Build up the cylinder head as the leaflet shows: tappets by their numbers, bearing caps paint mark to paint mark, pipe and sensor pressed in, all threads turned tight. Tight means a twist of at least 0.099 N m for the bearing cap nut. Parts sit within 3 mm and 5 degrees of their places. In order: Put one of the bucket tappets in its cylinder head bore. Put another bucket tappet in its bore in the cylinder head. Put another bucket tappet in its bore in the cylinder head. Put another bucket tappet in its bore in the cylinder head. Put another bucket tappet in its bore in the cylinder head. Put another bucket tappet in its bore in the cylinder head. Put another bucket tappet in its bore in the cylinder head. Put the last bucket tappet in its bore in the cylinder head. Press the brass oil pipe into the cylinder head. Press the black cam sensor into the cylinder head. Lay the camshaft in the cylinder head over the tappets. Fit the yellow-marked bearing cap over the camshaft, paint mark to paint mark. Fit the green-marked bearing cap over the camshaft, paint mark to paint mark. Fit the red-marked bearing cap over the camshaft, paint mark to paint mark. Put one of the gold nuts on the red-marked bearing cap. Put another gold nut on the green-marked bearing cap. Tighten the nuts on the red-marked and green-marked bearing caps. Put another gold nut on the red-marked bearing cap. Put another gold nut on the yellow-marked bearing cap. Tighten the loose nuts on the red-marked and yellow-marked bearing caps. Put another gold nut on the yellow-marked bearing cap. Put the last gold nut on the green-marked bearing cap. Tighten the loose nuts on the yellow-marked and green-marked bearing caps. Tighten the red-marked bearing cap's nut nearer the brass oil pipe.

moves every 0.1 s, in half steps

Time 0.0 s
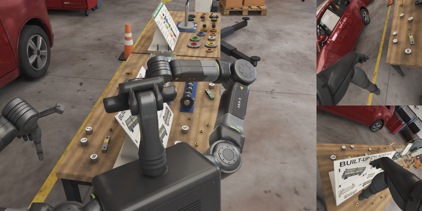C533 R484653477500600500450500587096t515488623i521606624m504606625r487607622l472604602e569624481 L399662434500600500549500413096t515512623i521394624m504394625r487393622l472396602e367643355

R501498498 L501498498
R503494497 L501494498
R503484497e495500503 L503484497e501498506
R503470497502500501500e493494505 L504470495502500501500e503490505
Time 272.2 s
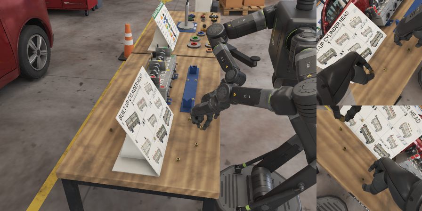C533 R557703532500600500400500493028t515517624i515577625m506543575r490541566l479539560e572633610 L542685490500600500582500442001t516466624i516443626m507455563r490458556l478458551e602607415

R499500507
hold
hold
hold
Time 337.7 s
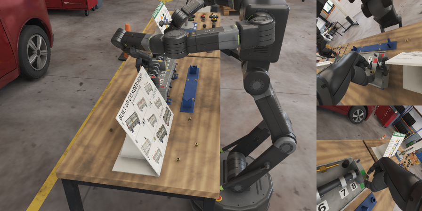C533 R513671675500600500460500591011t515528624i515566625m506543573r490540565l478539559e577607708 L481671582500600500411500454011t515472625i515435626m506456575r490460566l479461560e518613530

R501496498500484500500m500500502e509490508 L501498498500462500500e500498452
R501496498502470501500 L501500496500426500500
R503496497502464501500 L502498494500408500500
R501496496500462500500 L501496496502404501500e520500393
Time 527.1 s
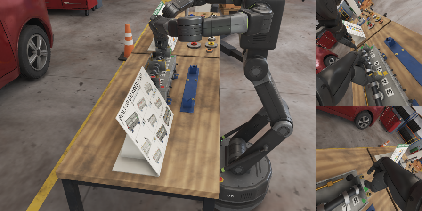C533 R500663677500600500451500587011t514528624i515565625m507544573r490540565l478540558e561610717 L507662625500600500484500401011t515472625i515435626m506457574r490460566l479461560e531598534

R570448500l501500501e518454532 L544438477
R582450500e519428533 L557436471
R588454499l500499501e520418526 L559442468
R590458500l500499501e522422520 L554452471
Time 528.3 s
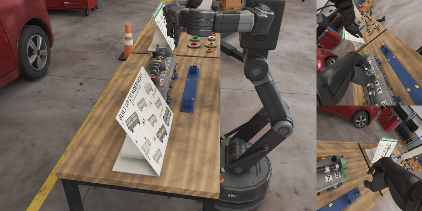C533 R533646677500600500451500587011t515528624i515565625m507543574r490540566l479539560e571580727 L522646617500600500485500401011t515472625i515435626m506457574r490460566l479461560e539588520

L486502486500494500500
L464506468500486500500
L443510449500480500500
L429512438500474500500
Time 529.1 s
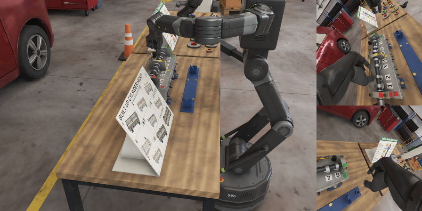C533 R533646677500600500451500587011t515528624i515565625m507543574r490540566l479539560e571580727 L496652595500600500518500402011t515472625i515435626m506457574r490460566l479461560e545592511

L421520436499470502500
L424526438500470500500
L442532454499476502500e500508500
L464538468499484502500
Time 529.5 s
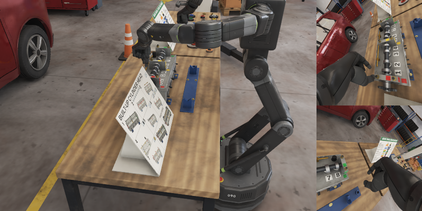C533 R533646677500600500451500587011t515528624i515565625m507543574r490540566l479539560e571580727 L481658583500600500536500407011t515472625i515435626m506457574r490460566l479461560e545595510

L484536487499492502500
L497534497
L502520501
hold
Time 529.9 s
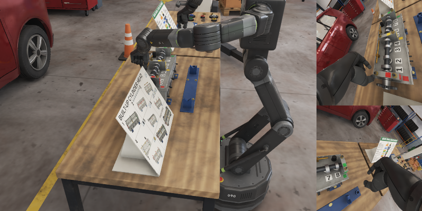C533 R533646677500600500451500587011t515528624i515565625m507543574r490540566l479539560e571580727 L479664581500600500538500408011t515472625i515435626m506457574r490460566l479461560e544598511

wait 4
L503496503
hold
L503496503
hold
hold
L503500503500494500500
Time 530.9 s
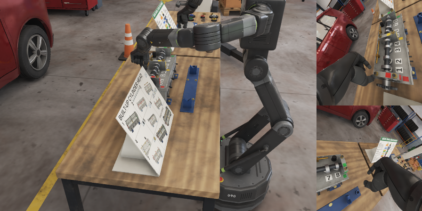C533 R533646677500600500451500587011t515528624i515565625m507543574r490540566l479539560e571580727 L480664582500600500538500408011t515472625i515435626m506457574r490460566l479461560e544598511

L503504503500490500500
L503506500500488500500
L503504500500488500500
L503504500502486501500
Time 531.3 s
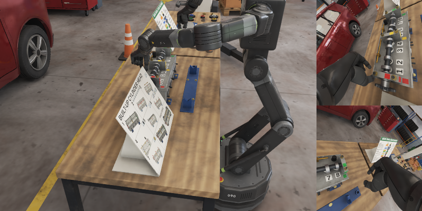C533 R533646677500600500451500587011t515528624i515565625m507543574r490540566l479539560e571580727 L480666582500600500547500412011t515472625i515435626m506457574r490460566l479461560e545597510

L504504501502486501500
L506506499500488500500
L504506501500488500500
L504506501500486500500
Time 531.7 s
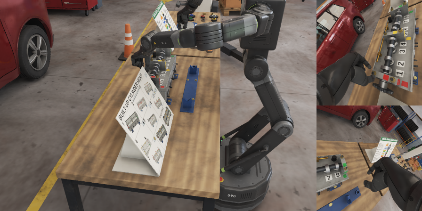C533 R533646677500600500451500587011t515528624i515565625m507543574r490540566l479539560e571580727 L480668582500600501555501417011t515472625i515435626m506457574r490460566l479461560e546597509

L503506500499488502500e497490503
L503510500499492502500
L502516501
L503514500
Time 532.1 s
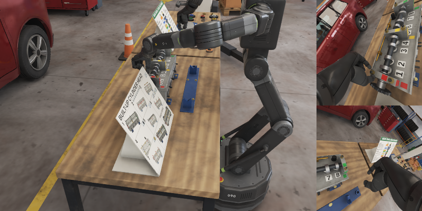C533 R533646677500600500451500587011t515528624i515565625m507543574r490540566l479539560e571580727 L480671581500600500560500420011t515472625i515435626m506457574r490460566l479461560e545596510

hold
hold
hold
L503498503500502500500t500494500i500506500
hold
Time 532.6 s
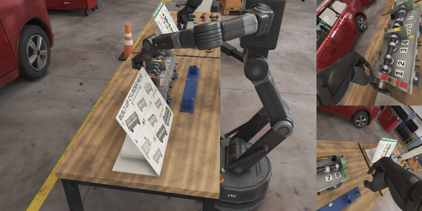C533 R533646677500600500451500587011t515528624i515565625m507543574r490540566l479539560e571580727 L480671581500600500559500419007t515469625i515437626m506457574r490460566l479461560e545596509

L504498501500502500500t500494500i501506500
L504498501500502500500i501506500
Lt500500499i501506500
L502498501t500494498i500506498l500500499
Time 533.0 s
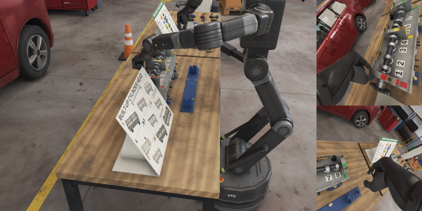C533 R533646677500600500451500587011t515528624i515565625m507543574r490540566l479539560e571580727 L480671582500600500558500419003t515467625i516442627m506457574r490460566l479461560e545597509

L502498501500502500500t501484495i502514494m500500497r500500498l500500498
L503498500500506500500t503476491i504521490r500500497l501500497
Re500502500 L503498500497528500500t503476491i504522490m500500497r500500497e497526503
L502496501500554500500t503476491m500500497r500500497l501499497
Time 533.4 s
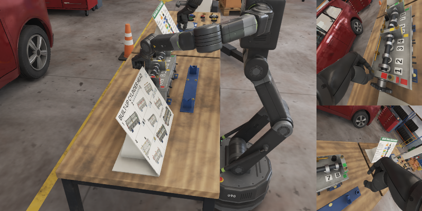C533 R533646677500600500451500587011t515528624i515565625m507543574r490540566l479539560e571580727 L480671581500600500551500414000t515465624i516443625m506456571r490460563l479461557e545599510

L502496501500566500500i504523490m500500497r500500497
L503498503500568500500m500500497r500500497l500500498
L505498504500564500500t499477491m500500497r500500497l500500498
L506498502500556500500
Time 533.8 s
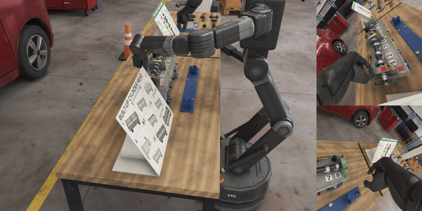C533 R533646677500600500451500587011t515528624i515565625m507543574r490540566l479539560e571580727 L481671582501600500500500400000t519463624i518446625m506456567r490460559l479460554e541606515

L502496501502534501500m500500497r500499497l500499498
L496496502500512503500
L493496502
Lt499480491m500499498r500499499l500499499
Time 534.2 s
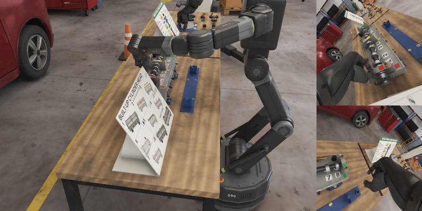C533 R534646677500600500451500587011t515528624i515565625m507543574r490540566l479539560e571580727 L482671581501600500489501401000t519460623i519450623m506456565r490459557l479460552e539608518

Lt499480492
Lt498487495i500509495m500500501r500500501l500500501
L489494504t497501499i498496500m500501507r500501504l500500503
Lt496510501i497486502m500501509r500501508l501502507
Lt497511501i497484502m500500505
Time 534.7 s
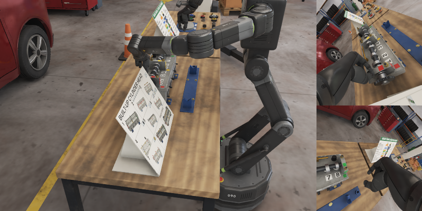C533 R534646677500600500451500587011t515528624i515565625m507543574r490540566l479539560e571580727 L483671581501600500489500401000t518462623i518449623m506457568r490460560l478459554e539608518

L487494503t498509501i497483503m500500502
Lt499505500i499494501m500500502r500500502l500500502
Lt500501500i500499500
Li500502500m500500502
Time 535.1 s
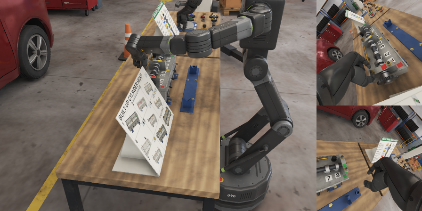C533 R533646677500600500451500587011t515528624i515565625m507543574r490540566l479539560e571580727 L480671582500600500490500401013t515473624i515433626m506457573r490460566l479461560e539607519

Lt500499500
Lm500500501
hold
hold
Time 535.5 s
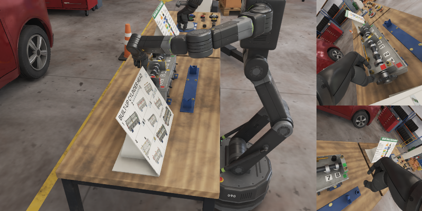C533 R533646677500600500451500587011t515528624i515565625m507543574r490540566l479539560e571580727 L480671582500600500490500401011t515472624i515434626m506457574r490460566l479461560e539607519

hold
L504498501500498500500
hold
L503496500500492500500
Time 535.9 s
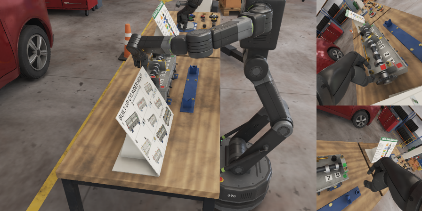C533 R533646677500600500451500587011t515528624i515565625m507543574r490540566l479539560e571580727 L481671582500600500491500400011t515472624i515434626m506457574r490460566l479461560e539607518

L502496501500466500500e512484479
L500498500500440500500
L503496500500428500500
L503496500500426500500
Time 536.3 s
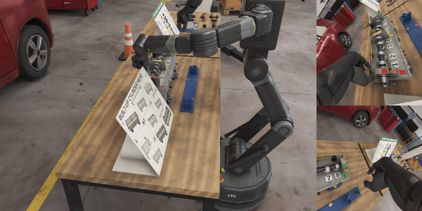C533 R533646677500600500451500587011t515528624i515565625m507543574r490540566l479539560e571580727 L480671581500600500527500404011t515472624i515434626m506457574r490460566l479461560e543603512

L502496501502436501500e514464480
L502496504502450501500
L502496504500472500500
L502498501500490500500
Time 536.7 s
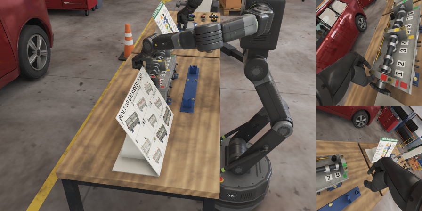C533 R533646677500600500451500587011t515528624i515565625m507543574r490540566l479539560e571580727 L480671582500600500560500420011t515472624i515434626m506457574r490460566l479461560e546597509

hold
hold
hold
L504498501
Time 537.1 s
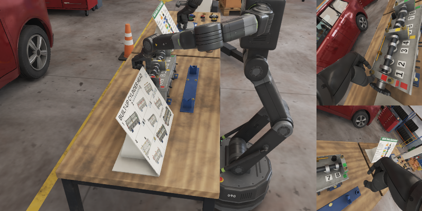C533 R533646677500600500451500587011t515528624i515565625m507543574r490540566l479539560e571580727 L480671581500600500561501420011t515472624i515434626m506457574r490460566l479461560e546597509

L504498501500502500500t500496500i501506500
L503498500500504500500
L501498498t500496500i501507500
Lt500496500i501506500
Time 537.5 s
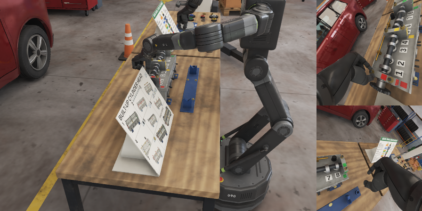C533 R533646677500600500451500587011t515528624i515565625m507543574r490540566l479539560e571580727 L480671581500600500559500419004t515468624i516440626m506457574r490460566l479461560e546598509

Lt500496500i500502499
L503498500500502500500t500496500
Lt500496499i501509498
Lt501488495i503518494m500500497r500500498l500500498
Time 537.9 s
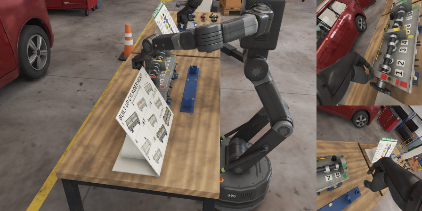C533 R533646677500600500451500587011t515528624i515565625m507543574r490540566l479539560e571580727 L480671581500600501558501419002t515465625i516441626m506457574r490460566l479461560e546598509

L502498501498512499500t502480492i504526490r500500497
L503500500498534499500t502478491i504526488m500500497l501500497
L504498501500548500500m500500497r500500497
L504498501500552500500m500500497r500500497l501499498
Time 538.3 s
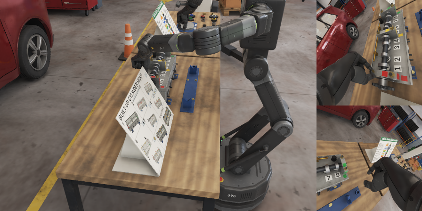C533 R533646677500600500451500587011t515528624i515565625m507543574r490540566l479539560e571580727 L480671581500600500541500409000t517465624i517443626m506457570r491460563l479461557e545601510

L506498502500552500500m500500497l500500498
L506498502500550500500m500500497r500500497l500500498
L507498501500536500500
L506498499500518500500t497478492m500500497r499499497l500499498
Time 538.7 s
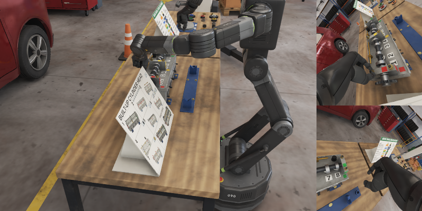C533 R533646677500600500451500587011t515528624i515565625m507543574r490540566l479539560e571580727 L481671582500600501507501400000t519465624i517443626m506456566r491460559l479460554e541606514

Le495494506
Lt498479491i502521490m500499497l500499498
hold
Lt500481492i502519491r500499499l500499498
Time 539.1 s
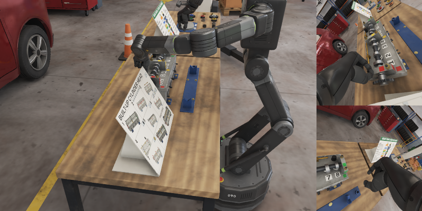C533 R534646677500600500451500587011t515528624i515565625m507543574r490540566l479539560e571580727 L482671581501600500506500400000t515460622i519457621m506456563r490459557l478459552e541605515

Lt500493498i499500500m500500502r500500501l500500501
Lt501504501i499488504m500501506r500502503l501502503
Lt501508501i498483504m500501507r500501506l501502505
Lt500509501i498482504m500501505
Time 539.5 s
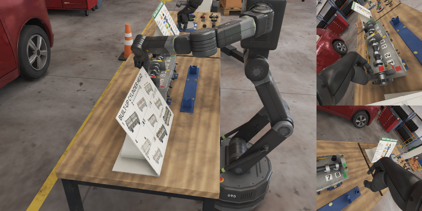C533 R534646677500600500451500587011t515528624i515565625m507543574r490540566l479539560e571580727 L482671580501600500506500400000t514466624i519455620m506457569r490460561l479461556e541605515

Lt501507501i497476505m500500504r500499503l500500503
Li496473506m500500503r500500502
Li495470506m500500503r500500502l500500502
Li495470506r500500502l500500502
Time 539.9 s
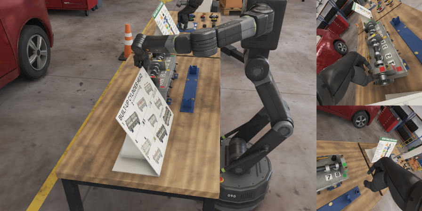C533 R534646677500600500451500587011t515528624i515565625m507543574r490540566l479539560e571580727 L481670581500600501506501400013t515472624i515430625m506457573r490460564l479461558e541605515

L491502505i495484502r500500502
Li500506500
Li502512499
Li502511499
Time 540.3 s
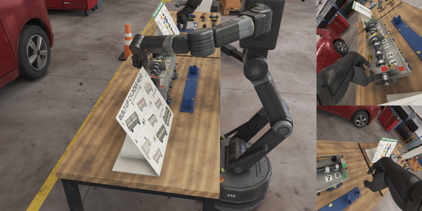C533 R533646677500600500451500587011t515528624i515565625m507543574r490540566l479539560e571580727 L480671581500600500506500400013t515472625i515431626m506457574r490460566l478461559e541605515

hold
hold
hold
L500498503500498500500
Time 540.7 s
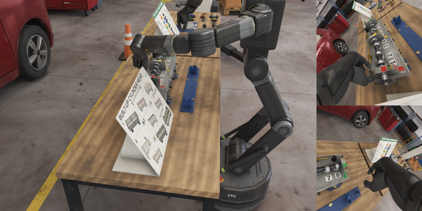C533 R533646677500600500451500587011t515528624i515565625m507543574r490540566l479539560e571580727 L480671581500600500506500400011t515472625i515434625m506457574r490460566l478461559e541605515

L500498503500496500500
L502498501500492500500
L502498501500464500500
L501496498499434502500
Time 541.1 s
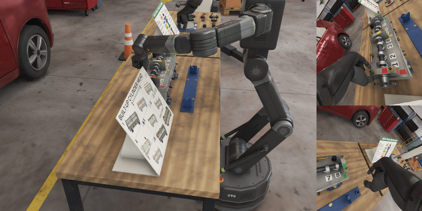C533 R533646677500600500451500587011t515528624i515565625m507543574r490540566l479539560e571580727 L480671581500600500525500403011t515472625i515434625m506457574r490460566l478461559e542604513

L503496500500428500500
Re500502500 L503496503500436500500e511460486
L503496503502456501500
hold
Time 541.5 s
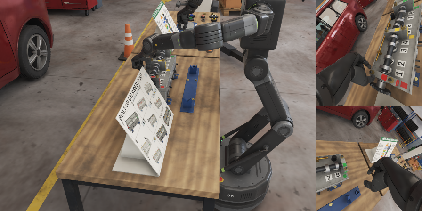C533 R533646677500600500451500587011t515528624i515565625m507543574r490540566l479539560e571580727 L480671581499600501561501420011t515472625i515434625m506457574r490460566l478461559e546597509

L502498501
hold
hold
hold
Lt500496500i500504500
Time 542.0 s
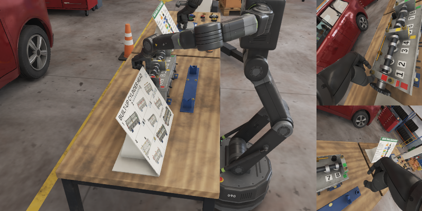C533 R533646677500600500451500587011t515528624i515565625m507543574r490540566l479539560e571580727 L480671581499600501561501421011t515472625i515434625m506457574r490460566l478461559e546597509

L503500500498502499500t500495500i500505500
Lt500495500i500505500
L502498501500502500500t500495500i501505500
Lt500495500i501505500
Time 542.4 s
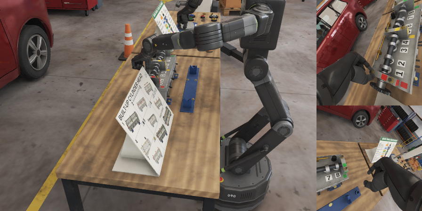C533 R533646677500600500451500587011t515528624i515565625m507543574r490540566l479539560e571580727 L480671581500600500560500420003t515467625i516440626m506457574r490460566l478461559e545597509

Lt500500499i501505500
L503498503500502500500t500495499i500504499
L503498503500506500500t501486495i502512495m500500498r500500498l501500498
L503498500500524500500t502481494i503516493m500500497r500500497
